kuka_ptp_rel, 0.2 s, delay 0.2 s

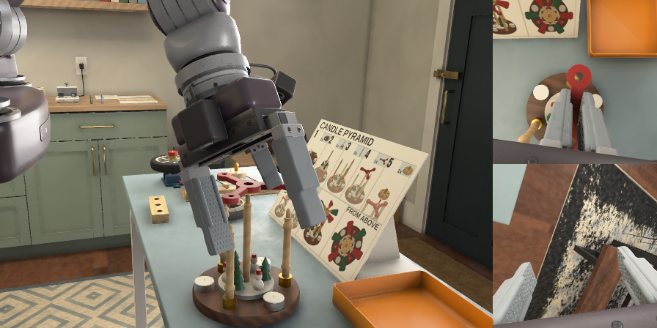R joints 32 -5 50 110 94 -18 18, 322 -439 304, 15 -47 -87, 49 -73 48, 94. L joints -35 37 29 80 139 -13 58, 505 -88 231, 41 -11 -91, -26 -96 0, 13. Torso joints 860. Base. Camera 163 -777 459, 38 89 -26, 92 -39 2

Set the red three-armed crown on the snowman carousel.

R: PTP_REL {A1 0.02, A2 -0.06, A3 0.03, A4 0.03, A5 -0.04, A6 0.01, A7 0.02}
R: GRIP(94.0)
L: PTP_REL {A1 -0.04, A2 0.58, A3 2.55, A4 -2.35, A5 -2.72, A6 0.55, A7 2.81}
L: GRIP(0.3)
